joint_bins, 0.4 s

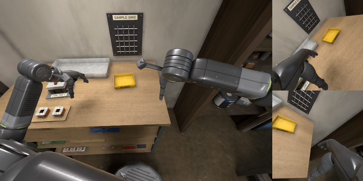R joints 89 18 -82 112 -126 98 -92, 436 10 220, 0 0 -100, 100 0 0, 96, tips 15 -12 123, 21 106 124, 4 106 125, -13 107 122, -28 104 102. L joints -3 48 29 122 54 -92 7, 366 440 154, 0 0 -100, -100 0 0, 96, tips 15 12 123, 24 -105 124, 6 -106 125, -10 -40 68, -22 -38 63. Torso joints 352. Base. Camera 70 26 591, 63 20 -75, 30 -95 0

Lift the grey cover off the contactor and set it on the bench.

128 128 128 128 128 128 128 255 128 128 128 128 128 128 128 128 128 128 128 128 128 128 128 130 132 134 112 128 130 124 255 128 128 128 129 129 128 128 129 128 128 128 127 129 127 127 128 128 128 128
